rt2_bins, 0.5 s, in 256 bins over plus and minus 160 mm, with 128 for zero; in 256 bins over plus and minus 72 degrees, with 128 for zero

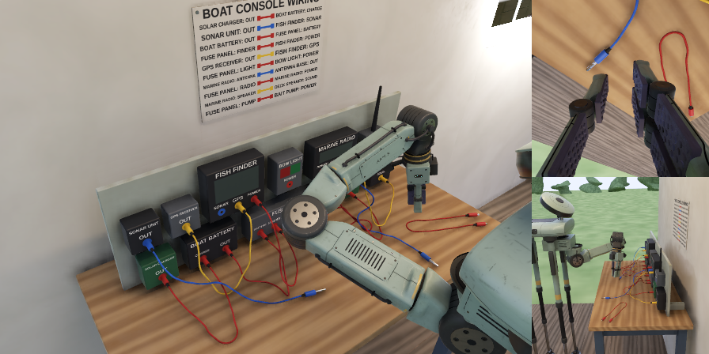R 536 -244 174, -10 -19 -98, 69 -72 7, 23. Base. Camera 52 596 853, 67 -48 -56, -58 -82 1

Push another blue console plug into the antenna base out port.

0 101 116 66 127 127 63 207 128 128 128
